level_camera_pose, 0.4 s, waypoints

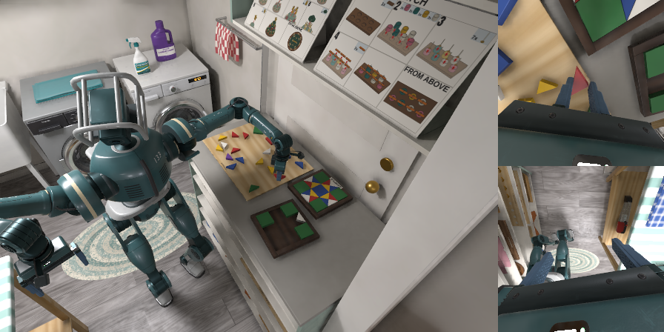R -507 785 347, 0 100 0, -70 0 -71, 110. L 146 1029 941, -1 100 0, -23 0 -97, 29. Base. Camera 1099, 0 72 70, 100 0 0
R373696337500600500430500429110 L537757485499600500477500403029 B500500500

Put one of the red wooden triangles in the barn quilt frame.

L546758449500600501520501402027
